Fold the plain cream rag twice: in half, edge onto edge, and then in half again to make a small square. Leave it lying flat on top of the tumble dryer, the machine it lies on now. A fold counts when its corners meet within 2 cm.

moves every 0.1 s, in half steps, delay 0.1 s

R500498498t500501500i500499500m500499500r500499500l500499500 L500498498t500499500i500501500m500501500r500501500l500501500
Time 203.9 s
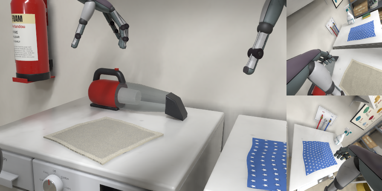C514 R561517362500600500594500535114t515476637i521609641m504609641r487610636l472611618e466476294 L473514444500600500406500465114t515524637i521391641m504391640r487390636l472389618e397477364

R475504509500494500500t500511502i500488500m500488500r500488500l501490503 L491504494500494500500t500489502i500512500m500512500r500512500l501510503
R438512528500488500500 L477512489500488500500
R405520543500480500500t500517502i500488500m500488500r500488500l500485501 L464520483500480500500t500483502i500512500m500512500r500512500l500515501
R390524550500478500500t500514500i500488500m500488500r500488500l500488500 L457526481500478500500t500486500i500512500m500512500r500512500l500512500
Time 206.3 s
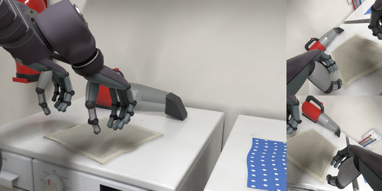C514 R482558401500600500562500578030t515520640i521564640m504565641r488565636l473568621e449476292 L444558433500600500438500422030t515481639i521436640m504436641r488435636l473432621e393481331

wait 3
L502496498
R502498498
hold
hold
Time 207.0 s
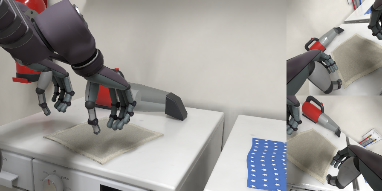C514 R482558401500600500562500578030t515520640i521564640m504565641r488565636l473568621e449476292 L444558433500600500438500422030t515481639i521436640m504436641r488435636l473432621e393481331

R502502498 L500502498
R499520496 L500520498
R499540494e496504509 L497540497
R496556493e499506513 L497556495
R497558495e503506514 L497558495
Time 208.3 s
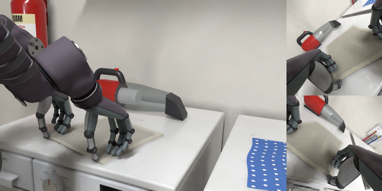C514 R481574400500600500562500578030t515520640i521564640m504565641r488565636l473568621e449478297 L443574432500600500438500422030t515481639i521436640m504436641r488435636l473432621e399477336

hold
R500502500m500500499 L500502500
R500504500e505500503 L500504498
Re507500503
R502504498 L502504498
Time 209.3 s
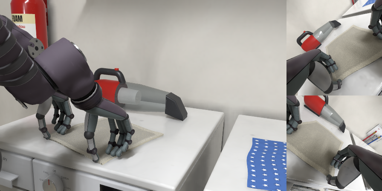C514 R481575401500600500562500578028t515520640i521563640m504564640r488564636l473567621e450478297 L443575432501600500438500422028t515480639i521437640m504437640r488435636l473433621e399477336

Rt500505500i500495500m500495500r500495500l500495500 Li500505500r500505500l500505500
Rt500504500i500494500m500495500r500495500l500495500 Lt500496500i500504500m500504500r500505500l500505500
Rt500504500i500494500m500495500r500495500l500495500 Li500504500r500505500l500505500
Rt500504500i500495500m500495500r500495500l500495500 Lt500496500i500504500m500504500r500505500l500505500
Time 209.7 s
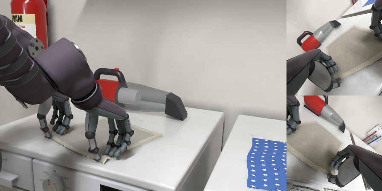C514 R482575401500600500562500578015t515526640i521556641m504557640r487557636l473560621e450478297 L443575432500600500438500422017t515474639i521443640m504442640r488443636l473440621e399477336

Rt500504500i500495500m500495500r500495500l500495500 Lt500496500i500504501m500504501r500505500l500505500
Rt500505500i500495500m500495500r500495500l500495500 Lt500496500r500505500l500505500
Ri500495500m500495500r500495500l500495500 Lt500496500i500504500m500504500r500505500l500505500
Rt499505500i500495500m500495500r500495500l500495500 Lt500496500i500505500m500505500r500505500l500505500
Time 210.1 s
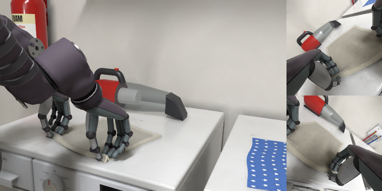C514 R482575401500600500562500578005t516530640i521551641m504551640r487551636l473554621e450478297 L443575432501600500438500422008t515470640i521447641m504447640r487449636l473447621e399477336

Rt499505500i500495500m500495500r500495500l500495500 Lt500496500i500505500r500505500l500505500
Rt499506500i500494500m500495500r500495500l500495500 Lt500496500i500504500m500504500r500505500l500505500
Rt500502499i500499499m500494499r500495500l500495500 Lt500495500i500505500m500505500r500505500l500505500
Rm500494499r500496500l500496500 Lt499494500i500505500r500504500l500504500
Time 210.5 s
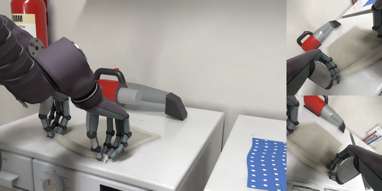C514 R482574401500600500562500578002t515530641i521548642m504547642r487545636l473548621e450478297 L443574432501600500438500422003t516469640i521451641m504451641r487455636l473453621e399477336

Rt500511497i499494497m500497498 Lt499498500i500501500m500505500
Rt501522494i498488496m500496497 L499504496t500498499i500500499m500506499
Rt502531489i498483493m501494495 Lt500491498i499505498m500502499
Rt503532488i498482492m501492496 Lt501480494i499510496m500504497
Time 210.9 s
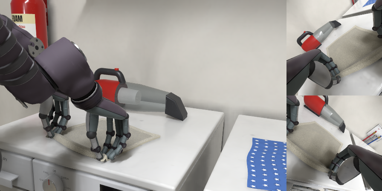C514 R481574401500600500562500578001t515532640i521548641m504547641r487542636l473545621e450478297 L443574432500600500438500422002t515469641i521452641m504454641r487457636l473455621e399477336

Lt502471490i498515494m500506496
R500504498i496484492 Lt503468487i498517492m500508495
R500500498m500491495 L502500498
R502484502 L504484499
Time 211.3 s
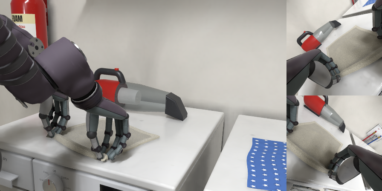C514 R481574401500600500562500578000t515533640i523547641m504548641r487542636l473545621e450478297 L443574432500600500438500422000t516466640i523453641m503454640r487457636l473455621e399477336

R509466506i496484492 L507466505
R516446515 L516446515i495516492
R522436524 L522436526
R530436536 L533436538
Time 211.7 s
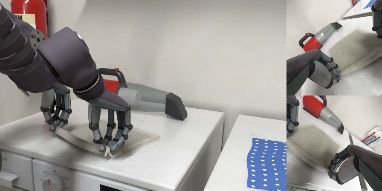C514 R483567403500600500562500578000t514533640i522547641m504548641r487542636l473545621e454477296 L445567434500600500438500422000t515466640i522452641m503454640r487457636l473455621e399477336

R541444547 L539444547i497517492
R549456555 L547456555
R549468557 L549466557
R535480541 L535480541
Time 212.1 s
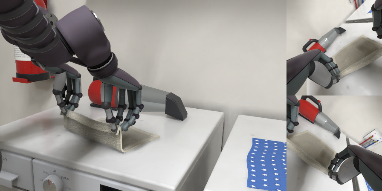C514 R491559412500600500562500578000t514533640i522547641m504548641r487542636l473545621e460479302 L452559444500600499438500422000t515466640i522452641m503454640r487457636l473455621e403474344

R519490521 L519490521
hold
hold
hold
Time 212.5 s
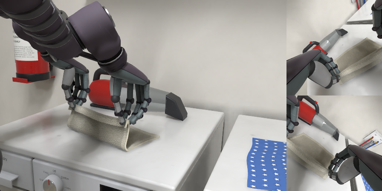C514 R493558415500600500562500578000t514533640i522547641m504548641r487542636l473545621e462480304 L455558446500600500438500422000t515466640i522452641m503454640r487457636l473455621e405474347

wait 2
R519506522500502500500 L520506524502502500500
R536516545 L539514549
R549528559 L553528564500504500500
R549538557500502502500 L552538562
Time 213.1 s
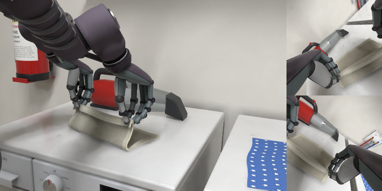C514 R498560421500600499563500578000t514533640i522547641m504548641r487542636l473545621e465484310 L460560453500600500437500422000t515466640i522452641m503454640r487457636l473455621e408472355

R541544548 L546544553
R535548541 L538546545
R528546533 L530546535
R519538522 L522538524
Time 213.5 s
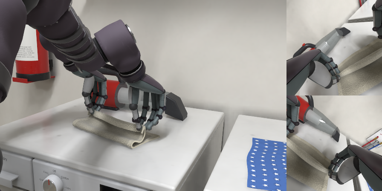C514 R504568429499600499563501577000t514533640i522547641m504548641r487542636l473545621e468491319 L467568462500600499436499423000t515466640i522452641m503454640r487457636l473455621e415472368

R511524512 L513524514
hold
hold
hold
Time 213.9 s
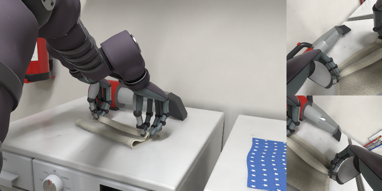C514 R506571431499600500563500577000t514533640i522547641m504548641r487542636l473545621e469493322 L469571464500600500436500423000t515466640i522452641m503454640r487457636l473455621e417473371

hold
hold
R497498497 L497498497
hold
L497498497
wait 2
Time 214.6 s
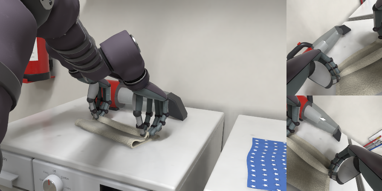C514 R506571431500600500563500577000t514533640i522547641m504548641r487542636l473545621e469493322 L468571464500600500436500423000t515466640i522452641m503454640r487457636l473455621e416473371

Rt503525490i497488493m500494496r500503500l499503501 Lt502474490i497514493m501505497r500498500l500498500
Rt502505497i499505498m500509499r499513501l499515502 Lt501491496i498501497m501495500r500491500l500493500
Rt501480500i500526501m500526501r498526501l499527501 Lt500510499i499486499m501488499r499479500l500482501
Rt501470500i500530500m501529500r499528500l499528500 Lt500517500i499482500m501482501r500482500l500480500
Rt500468501i499527500m500523500r501519499l501519499 Lt501520500i500483500m500484500r501490499l500486500
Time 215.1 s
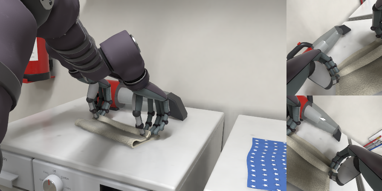C514 R506571431500600500563500577022t515526640i522562642m504564641r486561637l471565623e469493322 L468571464500600500436500423008t515468639i521445640m504446639r487443636l473443622e416473371

Rt500485500i499511499m500510499r502510499l502509499 Lt500511500i500492500m500490501r501493500l500493499
Rr501508499l501507499 Lt500503500l500495500
Rt500501500l500505499 Li500501500
R503492503m500499500 L505494503l500498500
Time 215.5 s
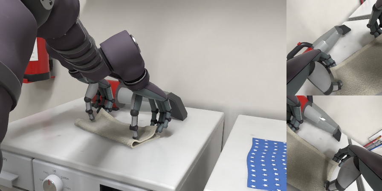C514 R506571431499600500563500577061t515504640i521580641m504580641r487579636l473581621e469493322 L468571464500600500436500423035t515483639i521433640m504433640r488433636l473431621e416473371

R511484514 L513486514
R522472524 L521470522
R526456527 L524454528500502500500
R527444521 L522442524500510500500
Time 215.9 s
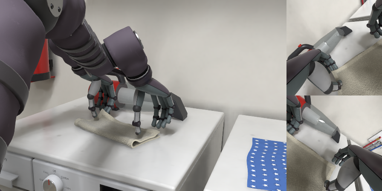C514 R509567435500600500563501577060t515504640i521580641m504579641r487580636l472583621e472496324 L471567467500600500436500423035t515483640i521433640m504433640r488433636l473430621e417473373

R522434509 L516436517500526500500
R516438497 L508446509500538500500
R509446486 L502464500502546500500
R507456474 L498482492502548500500
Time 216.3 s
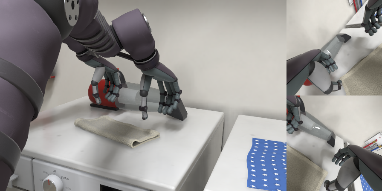C514 R512557435499600500563500577060t515504640i521580641m504579641r487580636l472583621e475495323 L473559470500600500423500436035t515483640i521433640m504433640r488433636l473430621e416474376

R508464459 L495490487500548500500
R509470447 L492492483500548500500
R509474437 L488494480500548500500m500501500
R510478432 L487494478500546500500
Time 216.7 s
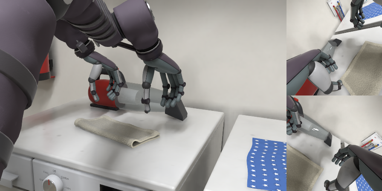C514 R514552428500600500563500577060t515504640i521580641m504579641r487580636l472583621e475489316 L472558467500600500408500461035t515483640i521433640m504433640r488433636l473430621e416475379

R510480430 L487496478500546500500
R510482432 L488496480500546500500
R509484437 L488498482500548498500
R506486443 L490498484500548500500
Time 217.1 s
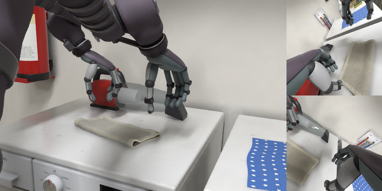C514 R515549418500600500563500577060t515504640i521580641m504579641r487580636l472583621e475483308 L470557465500600500401500484034t515483640i521433640m504434640r488433636l473430621e417475381

R508488449 L491500488500548500500
R506490454 L494500489500546500500
R507492458 L494502489498546500500
R506492460 L494506489498546500500
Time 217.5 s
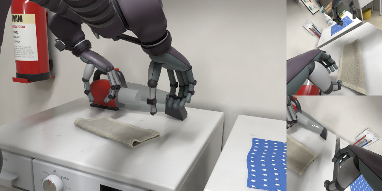C514 R517547408500600500563500577060t515504640i521580641m504579641r487580636l472583621e475478299 L469558462500600500401500516034t515483640i521433640m504434640r488433636l473430621e421477386

R506492460 L494508491500548500500
R506492462 L492510493500548500500
R506492462 L492510493500548500500
R505494464 L494512493500546500500
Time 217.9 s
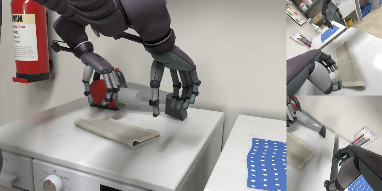C514 R518546402500600500563500577060t515504640i521580641m504579641r487580636l472583621e475476293 L468559461500600500410500544034t515483640i521433640m504434640r488433636l473430621e427479392

R503496467 L496514493500546500500
R502498473 L497512495500538500500
hold
R500498492
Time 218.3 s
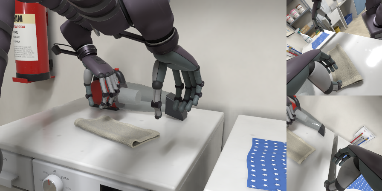C514 R519546398499600500563500577060t515504640i521580641m504579641r487580636l472583621e475474289 L468562461500600500423500563034t515483640i521433640m504434640r488433636l473430621e431481396

hold
hold
hold
L500520500
L499542504
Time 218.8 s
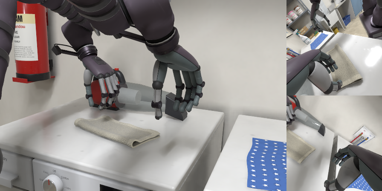C514 R519546397499600500563500577060t515504640i521580641m504579641r487580636l472583621e475474289 L468562461500600500423500564034t515483640i521433640m504434640r488433636l473430621e431481396

L499554506
L499550504500502500500
L500540500e504510518
L500532498
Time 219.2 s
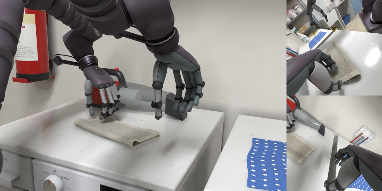C514 R519546398499600500563500577060t515504640i521580641m504579641r487580636l472583621e475474289 L468572462500600500423500564034t515483640i521433640m504434640r488433636l473430621e434483400

hold
L499508496
Lm500499500
hold
hold
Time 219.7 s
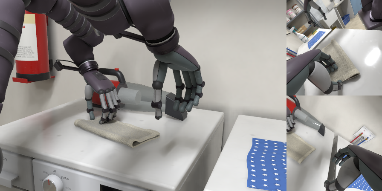C514 R519546398499600500563500577060t515504640i521580641m504579641r487580636l472583621e475474289 L468574462500600500423500564034t515483640i521434640m504434640r488433636l473430621e433484401

Lt500495500i500504501m500504501r500505500l500505500
hold
Li500505500r500505500l500505500
Lt500496500i500506500m500505500r500505500l500505500
Lt500496500i500506500m500505500r500505500l500505500
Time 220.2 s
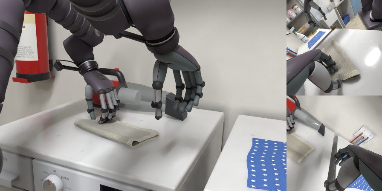C514 R519546398499600500563500577060t515504640i521580641m504579641r487580636l472583621e475474289 L468574462500600500424500564024t515478640i521439641m504439640r488439636l473436621e433484401

Lt500496500i500505500m500505500r500505500l500505500
Lt500496500i500506500m500505500r500505500l500505500
Lt500496500i500506500m500505500r500505500l500505500
Lt500495500m500505500r500505500l500505500
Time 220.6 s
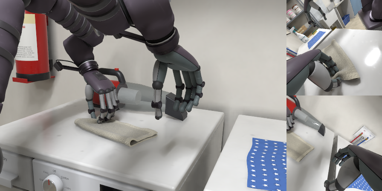C514 R519546398499600500563500577060t515504640i521580641m504579641r487580636l472583621e475474289 L468574462500600500424500564014t515474640i521446641m504446640r488445636l473443621e433484401

Lt500495500i500506500m500505500r500505500l500506500
Lt500494500i500506500m500505501r500505500l500505500
Lt500494499i500506499m500505500r500505500l500506500
Lt500498499i500501499m500506500r500505500l500506500
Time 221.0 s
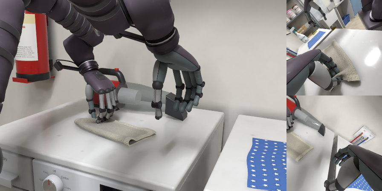C514 R519546397499600500563500577060t515504640i521580641m504579641r487580636l472583621e475474289 L468574462500600500424500564008t515473641i521449642m504450641r488452636l473450621e433483400

Lm500507499r500505500l500506500
Lr500505500
Lt500492498i500504498m500502498r500503500l500501500
Lt501481495i499509497m500504497
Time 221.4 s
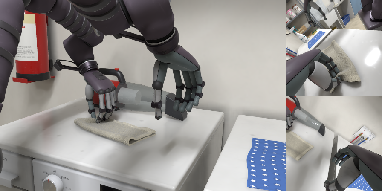C514 R519546398499600500563500577060t515504640i521580641m504579641r487580636l472583621e475474289 L468574462500600500424500564007t515474640i521450641m504454641r488457636l473455621e433483400

Lt502472491i498514494m501506496
L502490498t503470490i498515494m501508496
L505472493i498514493
L512452487t502473490
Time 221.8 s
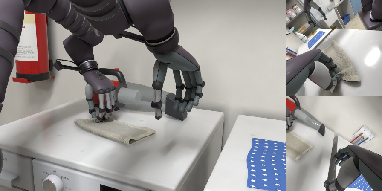C514 R519546398499600500563500577060t515504640i521580641m504579641r487580636l472583621e475474289 L468573462500600500423500564002t516469639i521451641m505452641r488457636l473455621e433483400

L520436479t502473490i499515493m500510495
L533432471
L545436460
L553448452t501473490i497516493
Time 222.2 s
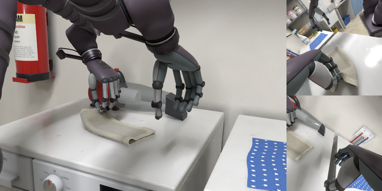C514 R519546398499600500563500577060t515504640i521580641m504579641r487580636l472583621e475474289 L473562458500600500423500564001t517468639i522451641m504453641r488457636l473455621e430480395

L560460446
L552472454
L533484471t501472489m501510495
hold
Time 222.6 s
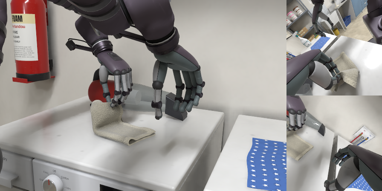C514 R519546397499600500563500577060t515504640i521580641m504579641r487580636l472583621e475474289 L482557450500600500424500564001t516468639i520451641m504453641r488457636l472455621e428478391

L501498496
hold
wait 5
L520504479500496500500
L543512460500494500500
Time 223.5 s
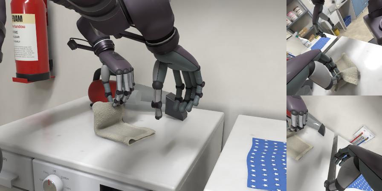C514 R519546398499600500563500577060t515504640i521580641m504579641r487580636l472583621e475474289 L482557450500600500423500564001t516468639i520451641m504453641r488457636l472455621e428478390

L556522447
L555530449
L548538455
L541542461
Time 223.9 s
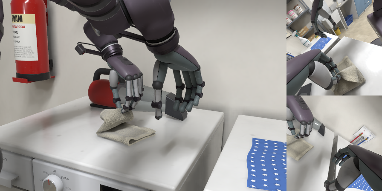C514 R519546397499600500563500577060t515504640i521580641m504579641r487580636l472583621e475474289 L491561442500600500422500562001t516468639i520451641m504453641r488457636l473455621e428477389

L532540469
L522534477
L514522487
L505508493
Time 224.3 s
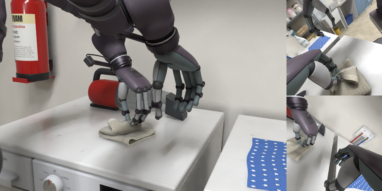C514 R519546398499600500563500577060t515504640i521580641m504579641r487580636l472583621e475474289 L497568437500600500422500562001t516468639i520451641m504453641r488457636l472455621e430478390

hold
hold
hold
Lt501477492i499513494m500506497r499497500l500497500
Lt500497498i500496498m500491499r499487501l499485502
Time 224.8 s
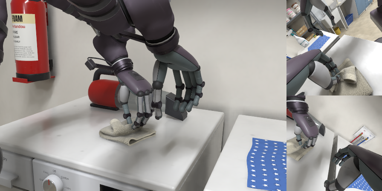C514 R519546398499600500563500577060t515504640i521580641m504579641r487580636l472583621e475474289 L497569437500600500422500562001t516468640i521451641m504453641r488457636l473454621e430478390

Lt499519500i501478500m500474500r498473502l499473501
Lt499528500i500472499m501470499r500467500l499472500
Lt499531500i500475499m500476499l501481499
Lt499516499i500488499m500489499r502488498l501491499
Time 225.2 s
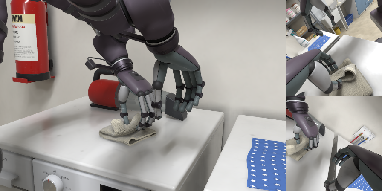C514 R519546398499600500563500577060t515504640i521580641m504579641r487580636l472583621e475474289 L497569437500600500422500562054t516492640i521424640m504423640r487424637l472424622e430478390

Lt499504500i500496500m500497500r501496499l501493499
Lt500498501i500500501
hold
hold
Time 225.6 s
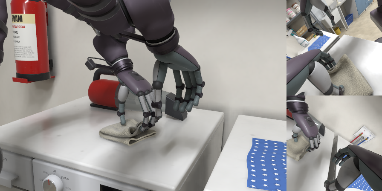C514 R519546398499600500563500577060t515504640i521580641m504579641r487580636l472583621e475474289 L497569437500600500422500562061t515496640i521420641m504420640r488420636l473417621e430478390

L505494493
L515488484
L522476479
L524460477
L515448483
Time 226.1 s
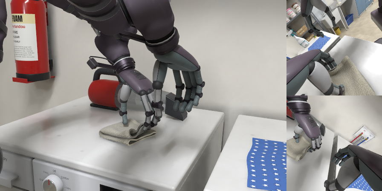C514 R519546398499600500563500577060t515504640i521580641m504579641r487580636l472583621e475474289 L499567435500600500422500562060t515496640i521420641m504420640r488420636l473417621e429477389

L502442489
L478454491
L450472484
L428492479
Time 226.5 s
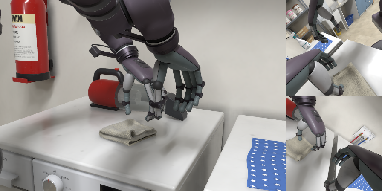C514 R519546398499600500563500577060t515504640i521580641m504579641r487580636l472583621e475474289 L499558433500600500422500562060t515496640i521420641m504420640r488420636l473417621e425476385

L416502473
L431504476
L458502484
hold
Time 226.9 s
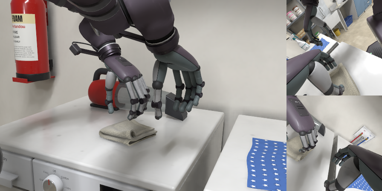C514 R519546397499600500563500577060t515504640i521580641m504579641r487580636l472583621e475474289 L487558429501600500422500562060t515496640i521420641m504420640r488420636l473417621e417475379

hold
hold
hold
L500518498
L500536498
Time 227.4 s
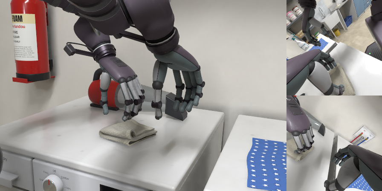C514 R519546398499600500563500577060t515504640i521580641m504579641r487580636l472583621e475474289 L486559429500600500422500562060t515496640i521420641m504420640r488420636l473417621e417475379

L498550498
L497550497
L499542496
L499534496
